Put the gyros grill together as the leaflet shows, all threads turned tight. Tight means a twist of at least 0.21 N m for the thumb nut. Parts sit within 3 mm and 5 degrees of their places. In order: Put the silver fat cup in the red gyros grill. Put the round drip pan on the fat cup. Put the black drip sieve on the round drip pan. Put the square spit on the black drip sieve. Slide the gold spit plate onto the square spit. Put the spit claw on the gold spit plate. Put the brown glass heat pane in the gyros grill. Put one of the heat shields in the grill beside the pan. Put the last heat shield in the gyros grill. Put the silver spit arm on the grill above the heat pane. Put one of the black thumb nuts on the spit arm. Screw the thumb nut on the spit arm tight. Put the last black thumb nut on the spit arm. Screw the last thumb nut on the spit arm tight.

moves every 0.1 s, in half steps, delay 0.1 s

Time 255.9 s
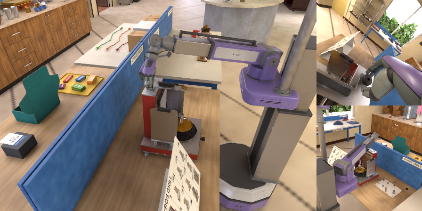C536 R491647507499600500468500405033t515523622i523572622m507572623r492532578l482532570e522601538

Rt500504500m500497500
R501498501500502500500t500505500i500498500m500496500
R501498501500504500500t500505500m500496500
R501498501500504500500t500504500m500496500
R503498503500506500500t500499500i500498501m500496501
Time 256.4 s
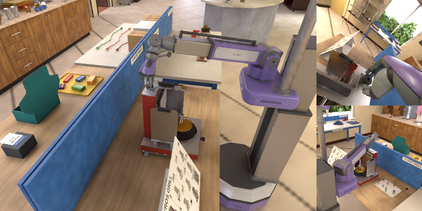C536 R491647507500600500466500406027t515527622i523570622m507568623r492532578l482532570e522601538

R503498503500516500500m500501500
R504498501500552500500i500497501
R504498501500588500500i500494500
R504498501500608500500i500491499
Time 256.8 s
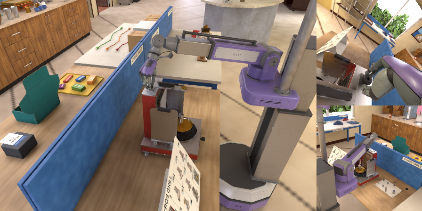C536 R491647507500600500446500416028t515526622i523568624m507569623r492532578l482532570e525601537

R501498501501612501500t501504499i500495499m500498499
R501498501501614501500t501513496i499492498m499493498r500499497l501500498
R501496504500614503500t502520494i498489498m499490497r500499496l502499496
R501496504500614503500t502520493i498487497m499489497
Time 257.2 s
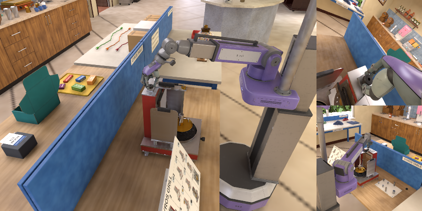C536 R491648507501600500403501477023t515528621i525565623m506568622r492531577l482532569e540602526

R501496504501614501500i497486497r500499496l502499496
R501496504503614500500r500499496l501499496
R501496504503614500500r500499496l501499496
R503496506501612501500r500499496l501499496
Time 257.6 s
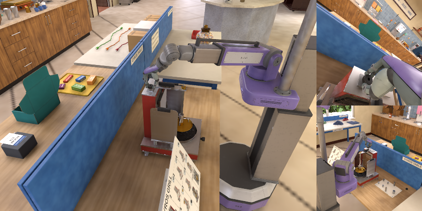C536 R491647507500600500415500553021t516529622i524564623m506566623r492530573l483530564e541601508

R504496504500614500500t500520493r500499496l501500497
R504496504500614500500
R504496504501606499500i498488497m500492497r500499496l500500498
R506496503501570499500
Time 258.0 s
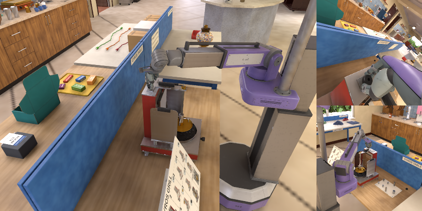C536 R491647507499600500476500597022t516528622i524563623m506565622r492529569l484530560e527601493

R506496503500530497500r500499496l500501498
R506496503
hold
Rr500500497l500501499
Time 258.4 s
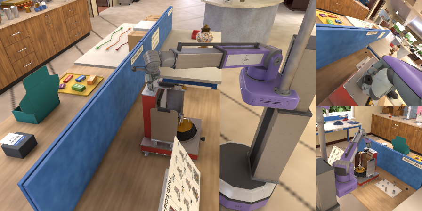C536 R491647507500600501498499600021t515528622i525563623m506566623r492528566l483531557e518601490

Rt500511497i499494499m500496499r500500499
R504498501t500499500i500499500m500499500r500500501l500500501
R504498501500496500500i500501500m500501500l500499501
R504498501500492500500r500500501
R503498500499468499500t499500500i499501500m500501500
R501500501499430499500t499499500i499501500m500502500
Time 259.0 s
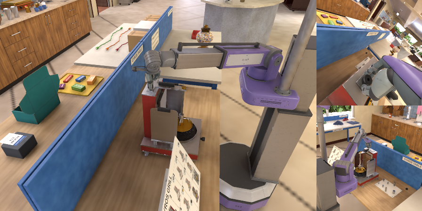C536 R491647507500600501495499600025t516526622i525565623m506567623r492528567l483530557e518601490

R503500503497398500500t499496500i500506500m500505500r500500501l500500501
R504498501499384501500t500495500i499509500m500505500r499502505l500500506
R503498500499382501500t500497500i499506500m500503500r499501505l500500505
R501498501499382501500t500500499i499502499r500500505l500501509
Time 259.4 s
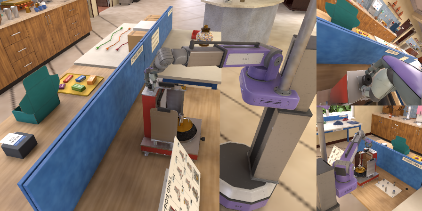C536 R491648507501600501434500575035t515522622i524572624m506572623r492529569l483530560e532601497

R501498501499384501500t500502500r500501503
R503496503497384503500r500501503
R501496501497382503500r500501502
R501496501497382503500r500501503l500501502
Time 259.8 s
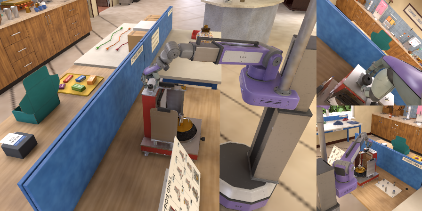C536 R491648507501600501400501506034t515523622i524572623m506572623r492530575l483531567e542602514

R500496503497384503500l500501502
R500496503496384501500l500501502
R500494503496382501500r499501501l500501502
R500494503496384501500l500501502
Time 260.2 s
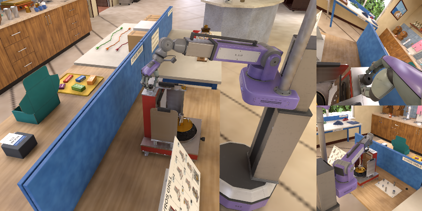C536 R491648507501600501425501434034t515523622i524572623m506572623r492531578l482532569e535602531

R500494503496406501500
R499496501496448501500
Rl500500501
hold
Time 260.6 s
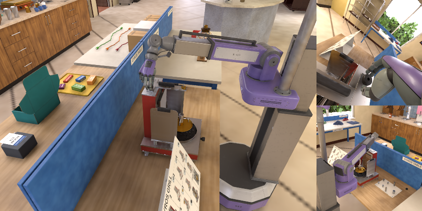C536 R491648507500600500468500405034t515523622i524572623m506572623r491532579l482532570e521601538

hold
hold
R503496503500502500500t500502500m500498500
Rt500505500i500497500m500495500
R501498501500504500500t500505500
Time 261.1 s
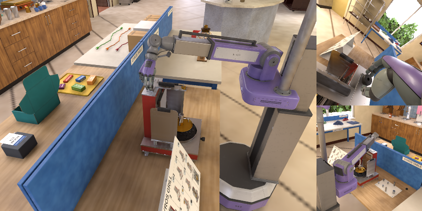C536 R491647507500600500468500405033t515524622i524572623m506572623r491532579l482532570e521601538

R501498501500504500500t500505500i500497500m500495500
R501498501500508500500t500500499i500497500m500495500
R501498501500516500500i500497500m500495500
R503498503500550500500i500497500m500500499
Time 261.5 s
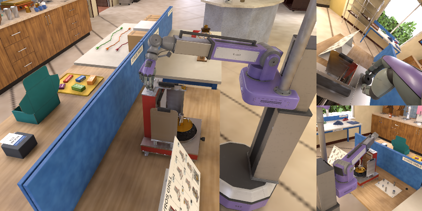C536 R491647507500600500465500406026t515527622i524569623m506567623r491532579l482532570e522601538

R504498501500586500500i500496500m500501499
R506498503501608501500t500501500i500501500m500497499
R503498503501614501500t501509498i499497499m500492498r500499497l501500499
R501498501500616503500t502516495i499493498m500488496r501499496l501499496
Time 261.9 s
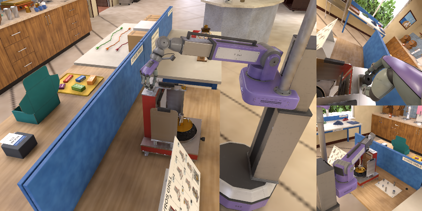C536 R491648507501600500425501434026t515526622i524567623m506567623r491532579l482532570e533602533

R503496500500616503500t502520493i498490497m500486495l502499496
R503496500501614501500i499491498r500499496l502499496
R501496501501614501500r500499496l502500496
R501496501501614501500r500499496l501499496
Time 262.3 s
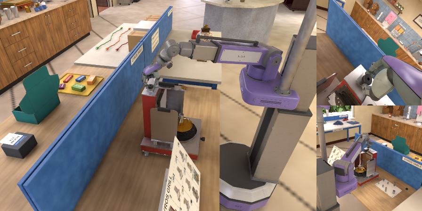C536 R491648507501600500400501506022t515528621i524566622m507565623r492531575l483531566e542602517

R501496501501614501500r500499496l501499496
R501496501503614500500r500499496l500499496
R501496501501614499500
R500496500501614499500t503520493r500499496l500500498
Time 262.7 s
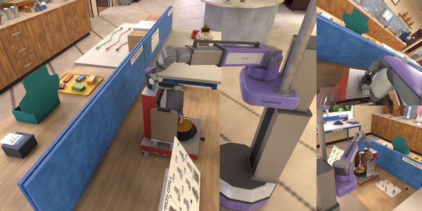C536 R491648507500600500433500575022t514528621i524565622m507565623r492529571l484530561e535602500

R501496501501608499500r500499496l500501498
R501496501501572499500
R501496501501530499500t504519493r500500496l500501498
hold
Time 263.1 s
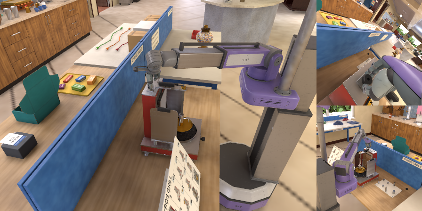C536 R491648507500600500495500600022t514528621i524565622m507565623r492528567l483531558e519601490

hold
Rt502510497i499496499m499494498r500500499
Rt499500500i500499500m500501500r500500501l500500501
R501496501500496500500t499499500i500501500
R501498501500486500500
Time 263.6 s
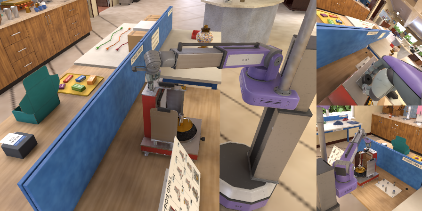C536 R491648507500600501497499600024t514527621i524566623m506566623r492528565l483531556e518601490

R501498501500452500500t500499500i500501500m500501500
R501498501499414501500i500501500
R503498503499392501500t500497500i500503500m500503500
R504498501499386501500i500502500m500503499
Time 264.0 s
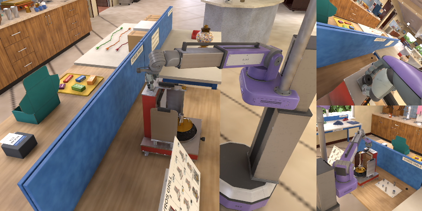C536 R491648507500600500467500594027t514525622i524567623m507568624r492528566l483531557e526601493

R503496503500384500500i500501500r500500502l500500502
R503496503499384501500t501500500i500501500m500503499r500501506l500500505
R503498503499384501500i500502500m500502500r500501506l500500509
R503498503497384503500m500501500r499502508l499501507
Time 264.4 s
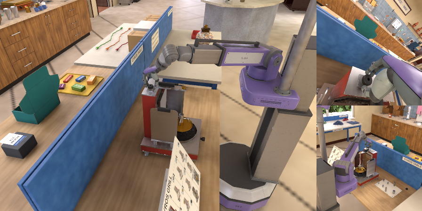C536 R491648507501600501410501544032t514523621i524569623m507571623r492528568l483531559e540602507

R503498503497386503500r500501503
R501496504497384503500r500501503l500501502
R500496503499384501500r500501503l500501505
R500496503497384500500
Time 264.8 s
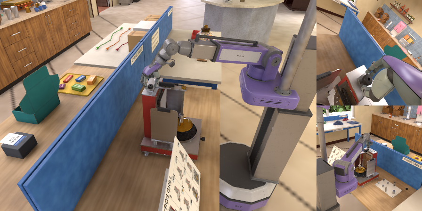C536 R491648507500600501405501467033t515524621i524571623m507572623r492530575l482532566e540602525

R501498501497384500500
R501498501497390500500
R501498501497426500500l500500501
hold
